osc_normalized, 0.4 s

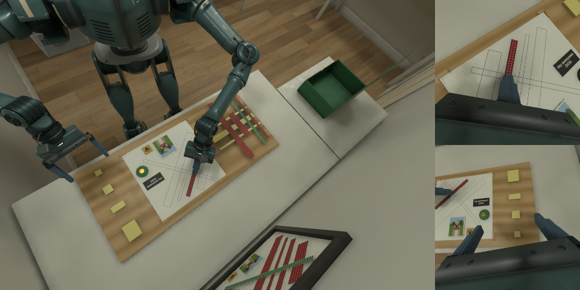R 488 -244 157, 55 22 -81, 37 -93 0, 110. L 599 79 28, 45 -34 -82, -59 -81 1, 0. Base. Camera 754 -11 802, -27 26 -93, 39 91 15

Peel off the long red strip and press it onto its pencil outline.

[0.000, 0.000, 0.000, 0.000, 0.000, 0.000, -0.99, -0.031, 0.051, 0.120, 0.000, -0.002, 0.055, 0.27, 0.000, 0.000, 0.000]
